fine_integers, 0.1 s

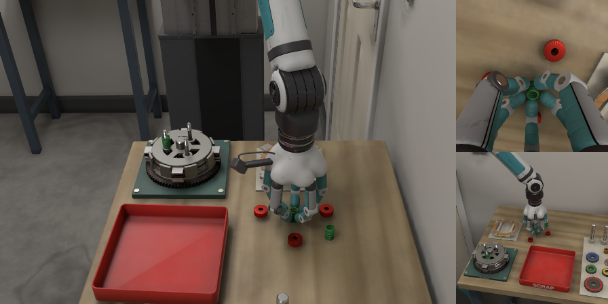R 626 213 878, 0 0 -100, -75 66 0, 23, tips 0 -19 146, 19 -7 146, 12 17 146, -12 16 147, -17 -6 146. Base. Camera 1372 173 1562, -80 -8 -59, -7 100 -5
62570,21253,87759,13020,-28586,-46,2343,0,-1919,14630,1908,-725,14634,1187,1655,14625,-1185,1560,14673,-1737,-588,14565,0,0,0

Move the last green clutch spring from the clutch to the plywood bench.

62579,21229,88186,12953,-28608,-42,2423,0,-1936,14630,1886,-630,14617,1245,1701,14625,-1203,1606,14677,-1859,-647,14658,-2,0,0
